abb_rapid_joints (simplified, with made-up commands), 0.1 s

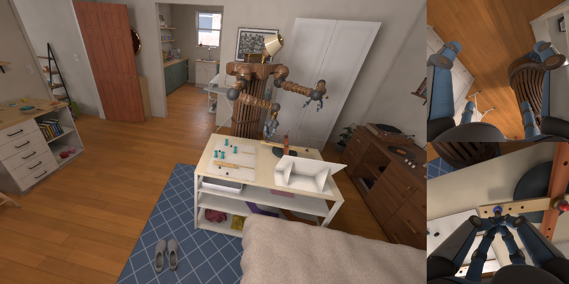R joints 45 92 -106 124 83 -75 83, 515 -145 962, 1 0 -100, 100 -6 1, 2, tips 0 -10 178, 11 0 179, 0 12 179, -10 0 179. L joints 6 86 85 126 -91 -95 30, 251 664 1079, 0 0 -100, 95 -31 0, 195, tips 0 110 179, 110 0 179, 0 -110 179, -110 0 179. Torso joints 358. Base. Camera 1699 -1247 1790, -78 34 -53, 37 93 6
T_ROB_R: MoveAbsJ [45.2,92.4,-106.4,124.1,83.3,-75.0,82.7], v10, fine, tool0;
T_ROB_R: g_MoveTo 2.2;
T_ROB_R: Set_thumb [0.0,-9.9,178.4];
T_ROB_R: Set_index [11.4,0.1,179.2];
T_ROB_R: Set_middle [0.1,11.9,179.2];
T_ROB_R: Set_ring [-10.3,0.4,179.1];
T_ROB_L: MoveAbsJ [6.2,86.5,85.3,125.9,-90.6,-95.1,30.0], v10, fine, tool0;
T_ROB_L: g_MoveTo 195.4;
T_ROB_L: Set_thumb [0.0,109.7,178.8];
T_ROB_L: Set_index [109.8,0.0,178.8];
T_ROB_L: Set_middle [0.0,-109.8,178.8];
T_ROB_L: Set_ring [-109.8,0.0,178.8];
Set_torso [358.5];
Set_base [0.0,0.0,0.0];

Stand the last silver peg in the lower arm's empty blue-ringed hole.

T_ROB_R: MoveAbsJ [45.2,92.1,-106.9,124.1,82.7,-74.9,82.8], v30, fine, tool0;
T_ROB_R: g_MoveTo 0.0;
T_ROB_R: Set_thumb [0.0,0.1,172.4];
T_ROB_R: Set_index [-7.7,1.7,167.9];
T_ROB_R: Set_middle [0.0,-7.6,167.6];
T_ROB_R: Set_ring [7.7,1.5,167.5];
